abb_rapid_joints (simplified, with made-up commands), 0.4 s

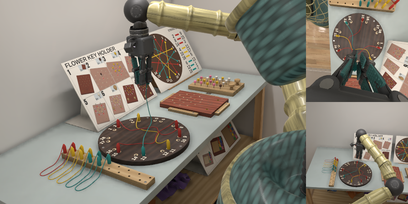R joints 133 62 66 96 -68 -103 -46, 689 -437 236, -1 1 -100, 98 -18 -2, 11. Torso joints 444. Camera -7 452 618, 55 -74 -39, -82 -57 -6
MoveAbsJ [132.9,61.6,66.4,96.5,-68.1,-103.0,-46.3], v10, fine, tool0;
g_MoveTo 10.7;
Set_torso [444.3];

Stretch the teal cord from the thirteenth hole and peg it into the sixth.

MoveAbsJ [130.5,65.9,62.9,94.4,-73.3,-99.9,-53.4], v300, fine, tool0;
g_MoveTo 0.0;
